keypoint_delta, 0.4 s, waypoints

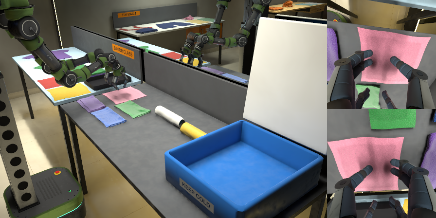R -336 745 1994, -1 100 0, -81 -1 -59, 40, tips 0 -29 145, 12 28 147, -12 28 147. L -409 745 2106, 2 100 2, 81 -3 59, 39, tips 0 29 145, 12 -28 146, -12 -27 146. Base. Camera 1644, -2 42 91, 100 4 0

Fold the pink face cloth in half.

R546504524502500500502500500t500500500i500500500m500500501 L552503530498502498491499493t500501500i500501500m500501500 B500500500
